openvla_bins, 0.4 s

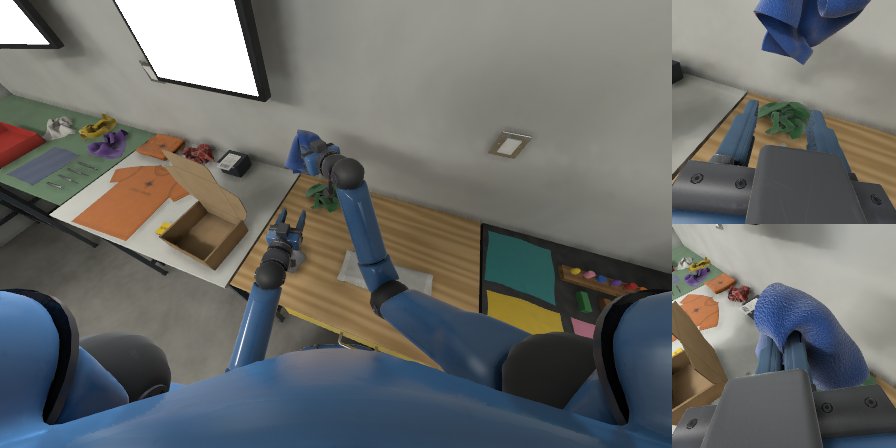R -88 -222 673, -52 -49 70, 84 -46 30, 8. L -137 -31 727, 15 -74 65, 99 13 -8, 53. Base. Head 0 56. Camera 1662, 0 -56 -83

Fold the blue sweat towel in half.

139 128 127 127 104 92 13 128 128 128 125 129 129 143 128 128 128 128 128
